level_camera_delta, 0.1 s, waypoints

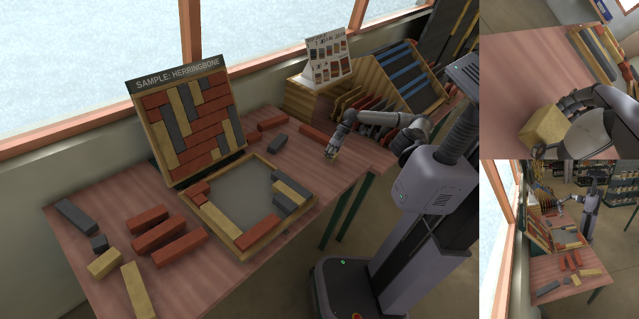R 510 885 1065, 0 100 0, -67 0 -74, 48, tips 13 9 105, 17 70 106, 3 69 105, -11 69 102. Base. Camera 1720, 4 66 75, 100 -6 0

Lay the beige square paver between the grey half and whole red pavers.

R500499500500501500497t500499500i500496500m500501500r500495500 B500500500
